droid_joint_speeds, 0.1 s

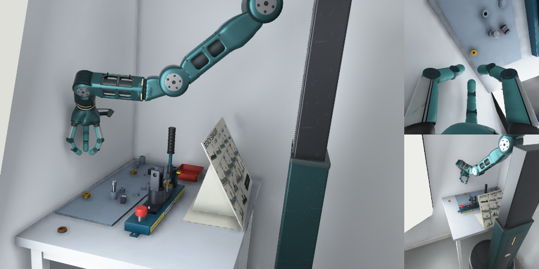R joints -20 40 52 -39 -84 -99, 595 112 176, 1 1 -100, -50 86 0, 29, tips 0 -24 151, 19 11 151, -19 11 150. Torso joints 839. Base. Camera -54 1152 563, 23 -94 -25, -96 -26 8

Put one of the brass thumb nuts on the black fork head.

[0.00, -0.03, 0.07, 0.00, -0.03, -0.02, 0.75, 0.000, 0.000, 0.000, 0.000, 0.000, 0.000, 0.000, 0.000, 0.000, 0.000, 0.000, 0.000, 0.00]
